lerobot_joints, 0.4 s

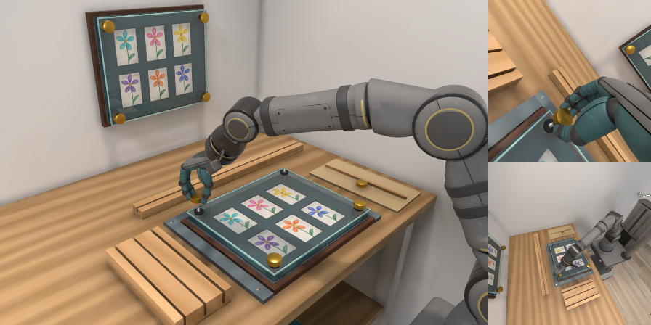R joints -9 23 11 84 -14 37 15, 581 166 74, 0 0 -100, 98 19 0, 18, tips 13 24 104, 21 55 105, 5 54 105. Torso joints 421. Base. Camera 12 585 511, 64 -62 -45, -68 -73 2
{"j1.pos": -9.0, "j2.pos": 23.3, "j3.pos": 11.0, "j4.pos": 83.8, "j5.pos": -13.6, "j6.pos": 37.1, "j7.pos": 14.8, "grip.pos": 23, "thumb_x.pos": 12.7, "thumb_y.pos": 23.5, "thumb_z.pos": 104.1, "index_x.pos": 20.5, "index_y.pos": 55.0, "index_z.pos": 104.8, "middle_x.pos": 5.0, "middle_y.pos": 53.8, "middle_z.pos": 105.1, "t1.pos": 420.7, "forward.pos": 0.0, "left.pos": 0.0, "turn_left.pos": 0.0}

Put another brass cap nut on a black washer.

{"j1.pos": -9.1, "j2.pos": 23.3, "j3.pos": 10.8, "j4.pos": 85.4, "j5.pos": -13.8, "j6.pos": 35.6, "j7.pos": 15.1, "grip.pos": 5, "thumb_x.pos": 14.3, "thumb_y.pos": 39.7, "thumb_z.pos": 99.2, "index_x.pos": 19.1, "index_y.pos": 46.5, "index_z.pos": 102.2, "middle_x.pos": 5.3, "middle_y.pos": 46.3, "middle_z.pos": 102.3, "t1.pos": 420.7, "forward.pos": 0.0, "left.pos": -0.1, "turn_left.pos": 0.0}
